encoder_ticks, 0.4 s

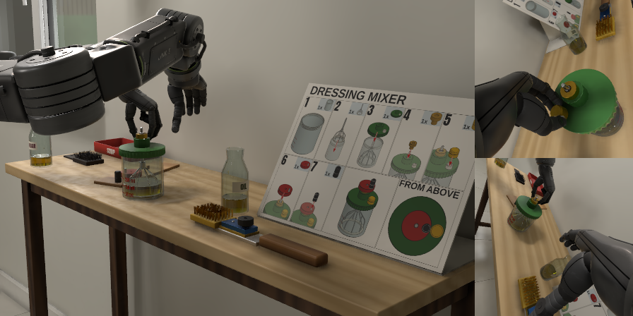R joints 131 87 -116 115 111 -62 -19, 446 -318 209, 7 7 -100, 70 71 10, 81, tips 13 -25 94, 17 104 95, 3 104 96, -11 105 93, -24 99 76. L joints 85 24 -80 92 74 -63 19, 556 -26 132, 0 1 -100, -64 77 1, 14, tips 12 -25 104, 20 -52 105, 5 -53 105, -9 -36 47, -18 -35 43. Torso joints 683. Base. Camera -256 -1255 394, 65 73 -21, 74 -67 1
3537,3042,727,3361,3306,1345,1836,81,13,-25,94,17,104,95,3,104,96,-11,105,93,-24,99,76,3011,2326,1143,3098,2886,1327,2259,14,12,-25,104,20,-52,105,5,-53,105,-9,-36,47,-18,-35,43,683,0,0,2048

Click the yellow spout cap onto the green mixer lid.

3537,3043,727,3362,3306,1345,1836,81,13,-25,94,18,104,95,3,104,96,-11,105,93,-24,100,75,3008,2326,1141,3099,2884,1329,2259,0,13,-47,96,18,-41,101,5,-42,100,-9,-36,47,-18,-35,43,683,0,0,2048
